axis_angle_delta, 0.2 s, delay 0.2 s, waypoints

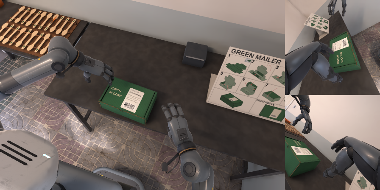R 434 -200 955, 59 37 -71, 61 37 70, 78, tips 16 -1 124, 28 94 125, 6 94 125, -17 94 121. L 516 137 946, 4 -1 -100, -27 96 -2, 81, tips 17 2 124, 28 -95 125, 6 -96 125, -17 -96 121. Base. Camera 144 -185 1659, 45 14 -88, 31 -95 0

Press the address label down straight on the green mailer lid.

right position: -0.3 -1.1 0.7; rotation: 0.19 -0.76 -0.62 0.1; gripper: 8.0; thumb: 0.0 -0.1 0.0; index: 0.0 0.1 0.0; middle: 0.0 0.1 0.0; ring: 0.0 0.1 0.0
left position: 0.8 8.0 2.2; rotation: 0.06 0.14 0.99 8.6; gripper: 9.0; thumb: 0.0 0.4 0.0; index: 0.0 -0.4 0.0; middle: 0.0 -0.4 0.0; ring: -0.1 -0.5 0.0
base: 0.0 0.0 0.0
